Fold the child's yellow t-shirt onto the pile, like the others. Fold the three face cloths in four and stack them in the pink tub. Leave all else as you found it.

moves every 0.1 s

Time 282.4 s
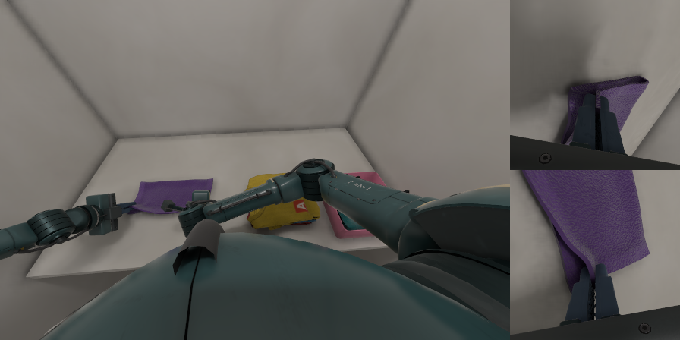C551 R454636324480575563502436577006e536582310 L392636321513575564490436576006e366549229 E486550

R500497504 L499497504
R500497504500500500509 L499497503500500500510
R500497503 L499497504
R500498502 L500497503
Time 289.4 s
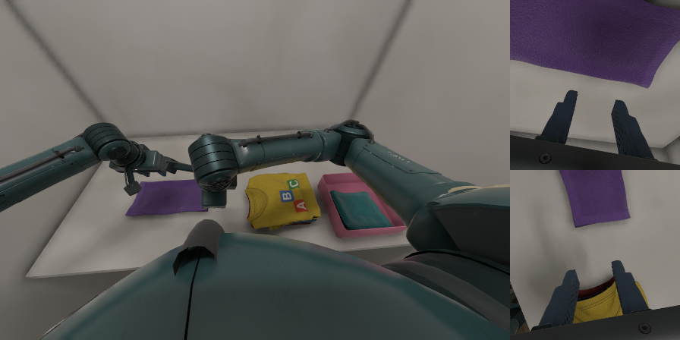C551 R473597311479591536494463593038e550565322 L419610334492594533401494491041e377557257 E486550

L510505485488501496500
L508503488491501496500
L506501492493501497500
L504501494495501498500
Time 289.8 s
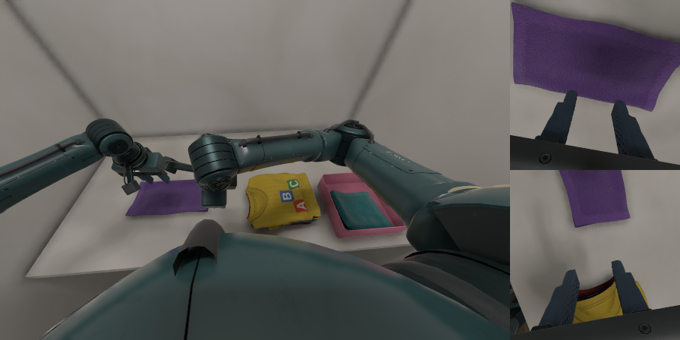C551 R473597311479591536494463593038e550565322 L423612329498598519400499493041e378558259 E486550

L502500498
L501500499
hold
L500500500
hold
L499504501500500500504
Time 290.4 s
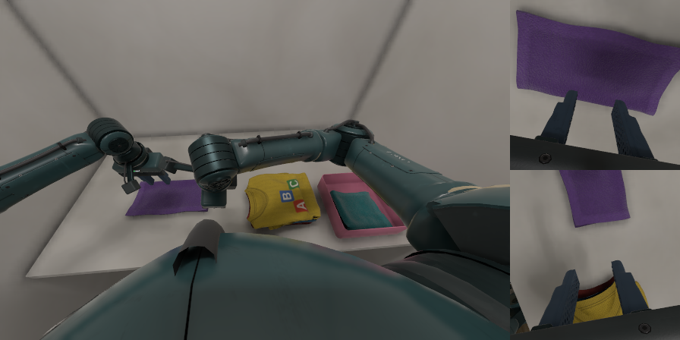C551 R473597311479591536494463593038e550565322 L423612328499598518400500494041e378558259 E486550

L499514504499500500500
L500523506498501500506
L500525507
L500523506499501499504
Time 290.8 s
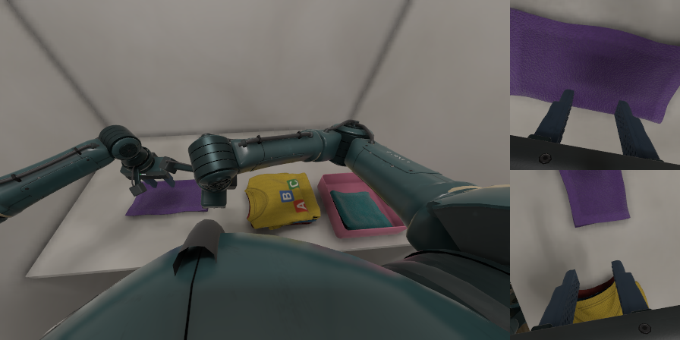C551 R473597311479591536494463593038e550565322 L423620330499599516400500494048e380561261 E486550

L500521505
L500520504499501500504
L500518504
L500516503499500500500
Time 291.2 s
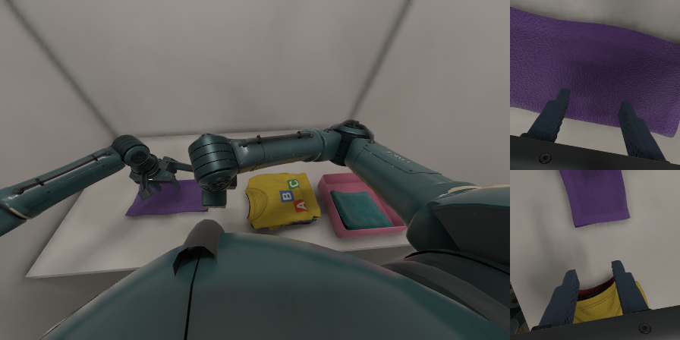C551 R473597311479591536494463593038e550565322 L423629332499599514400500495056e383565262 E486550

L500514501
L500513500
L500512500
L500511500
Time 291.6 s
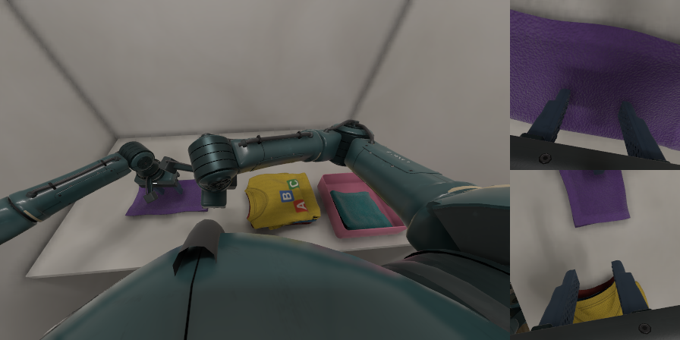C551 R473597311479591536494463593038e550565322 L423634333500599514400500495056e384567262 E486550

L500510500
L500508500
L500507501
L500506501
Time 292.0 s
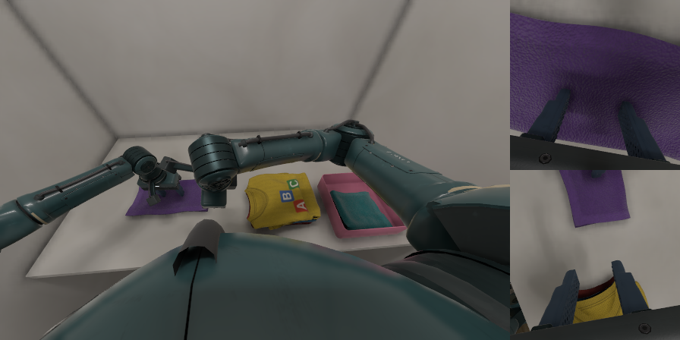C551 R473597311479591536494463593038e550565322 L423638333500599514400500495056e385569263 E486550

hold
hold
L500503500500500500495
hold
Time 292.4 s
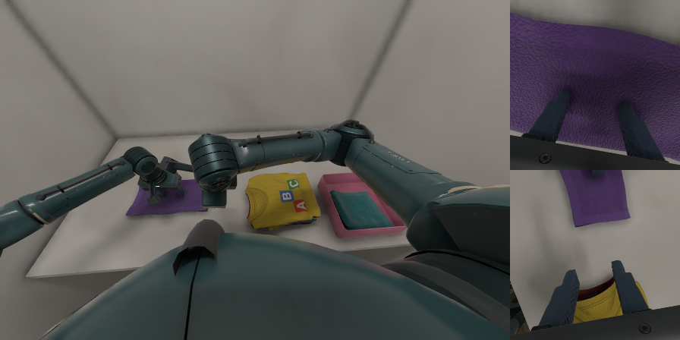C551 R473597311479591536494463593038e550565322 L423638333500599514400500495051e385569263 E486550

hold
L500503499
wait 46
L500503499499500500494
hold
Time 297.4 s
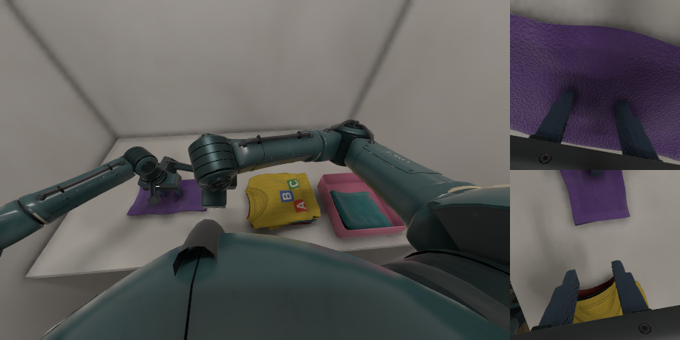C551 R473597311479591536494463593038e550565322 L423638333499599514400500495045e385569263 E486550

hold
hold
L500503499500500500494
hold
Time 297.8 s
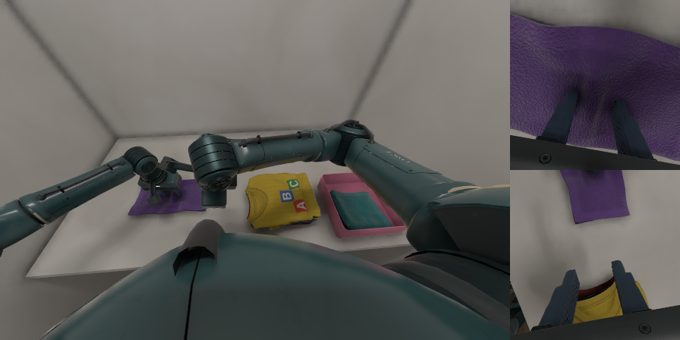C551 R473597311479591536494463593038e550565322 L423638333499599514400500495040e385569263 E486550

hold
L500503499500500500494
hold
hold
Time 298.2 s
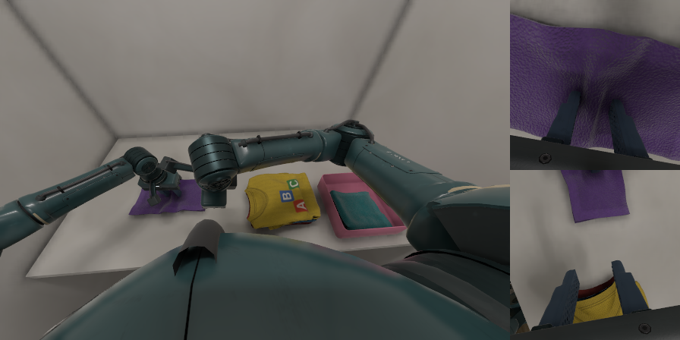C551 R473597311479591536494463593038e550565322 L423638333499599514400500495034e385569263 E486550

L500503499499500500495
hold
L500503499499500500497
L500503499500500500494
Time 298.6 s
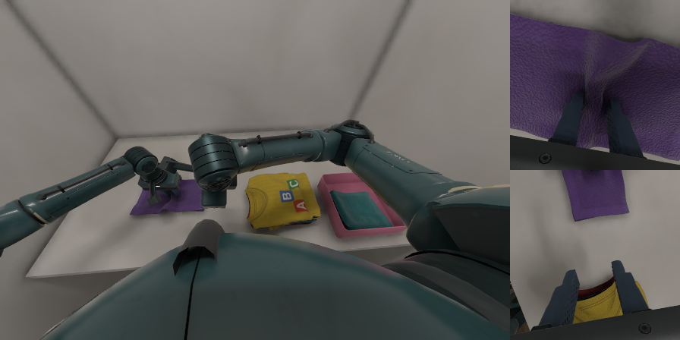C551 R473597311479591536494463593038e550565322 L423638333499599514400500495024e385569263 E486550

hold
hold
L500503499499500500494
hold
